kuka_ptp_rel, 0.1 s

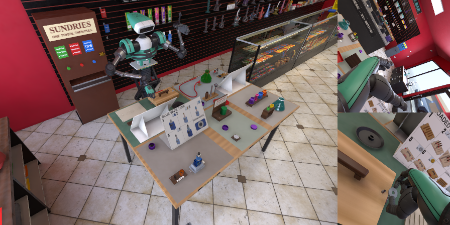R joints 52 62 -83 118 22 -60 75, 432 -193 63, 0 0 -100, 100 0 0, 12, tips 17 27 107, 18 65 108, 6 45 65, -10 42 58, -22 41 53. L joints 58 29 3 132 44 -88 121, 449 179 688, 56 -82 14, -83 -53 18, 96, tips 15 12 123, 21 -106 124, 4 -106 125, -13 -107 122, -28 -104 102. Torso joints 332. Base. Camera 1751 -943 1136, -62 45 -65, 60 80 -2

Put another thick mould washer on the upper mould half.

R: PTP_REL {A1 -0.12, A2 -0.51, A3 -0.04, A4 -0.26, A5 -0.27, A6 -0.20, A7 0.18}
R: GRIP(0.0)
